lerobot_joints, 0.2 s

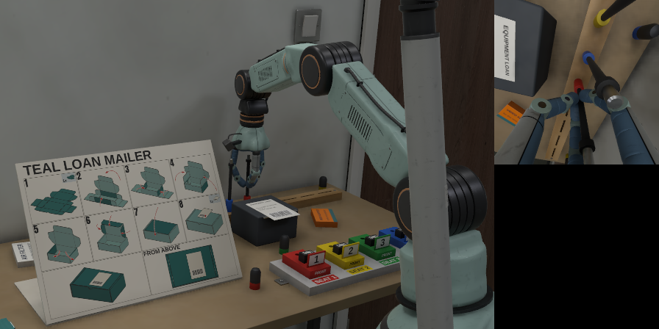R joints 32 48 57 6 67 4, 531 -345 92, -1 0 -100, 79 -62 0, 5, tips 0 -5 146, 11 6 147, -12 6 146. Torso joints 205. Base. Camera -342 1221 702, 47 -83 -30, -86 -50 5
{"j1.pos": 32.2, "j2.pos": 47.7, "j3.pos": 56.6, "j4.pos": 5.6, "j5.pos": 67.3, "j6.pos": 4.1, "grip.pos": 3, "thumb_x.pos": 0.0, "thumb_y.pos": -5.0, "thumb_z.pos": 146.2, "index_x.pos": 11.3, "index_y.pos": 6.1, "index_z.pos": 146.6, "middle_x.pos": -11.9, "middle_y.pos": 6.5, "middle_z.pos": 146.2, "t1.pos": 205.0, "forward.pos": 0.0, "left.pos": 0.0, "turn_left.pos": 0.0}

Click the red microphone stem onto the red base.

{"j1.pos": 32.2, "j2.pos": 47.7, "j3.pos": 56.6, "j4.pos": 5.6, "j5.pos": 67.2, "j6.pos": 4.1, "grip.pos": 0, "thumb_x.pos": 0.0, "thumb_y.pos": 0.8, "thumb_z.pos": 142.0, "index_x.pos": 2.6, "index_y.pos": 2.0, "index_z.pos": 140.5, "middle_x.pos": -3.7, "middle_y.pos": 2.3, "middle_z.pos": 141.1, "t1.pos": 205.0, "forward.pos": 0.0, "left.pos": 0.0, "turn_left.pos": 0.0}
